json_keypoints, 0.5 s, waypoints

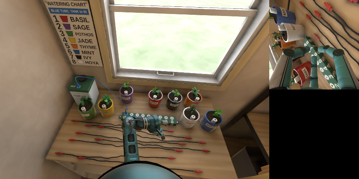R 481 -114 105, 33 -56 -76, -5 79 -61, 28, tips 0 -22 152, 19 11 152, -19 11 152. Base. Head 6 48. Camera 108 9 838, 66 7 -75, 11 -99 0
{"arm": {"points": [442.1, -46.2, 196.5, 482.5, -132.8, 120.0, 479.9, -95.0, 90.9], "thumb": [0.0, -22.3, 152.2], "index": [19.1, 11.0, 152.0], "middle": [-19.3, 11.1, 152.1]}, "base": [0.0, 0.0, 0.000], "head": [0.113, 0.845]}

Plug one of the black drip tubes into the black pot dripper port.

{"arm": {"points": [455.8, -62.0, 136.7, 488.8, -157.2, 67.2, 477.7, -124.6, 33.9], "thumb": [0.0, -22.4, 152.2], "index": [18.4, 10.9, 151.9], "middle": [-19.2, 11.5, 152.1]}}
